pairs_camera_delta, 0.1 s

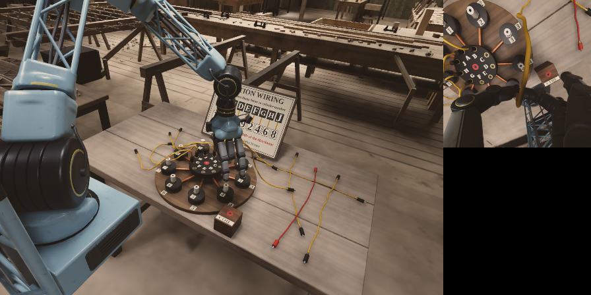R 3 36 921, -6 82 56, 41 54 -74, 7, tips 0 -17 157, 30 95 176, 0 14 160, -30 95 177. Base. Camera 1621, 6 -82 -56

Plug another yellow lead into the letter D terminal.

position x=-9 y=-19 z=+23 rotation rx=-0.7 ry=+13.8 rz=+9.9 grip=-7 thumb thumb_x=+0 thumb_y=+15 thumb_z=-9 index index_x=+0 index_y=+0 index_z=+0 middle middle_x=+0 middle_y=-26 middle_z=-18 ring ring_x=+0 ring_y=+0 ring_z=+0 | base forward=+0 left=+0 turn_left=+0.0
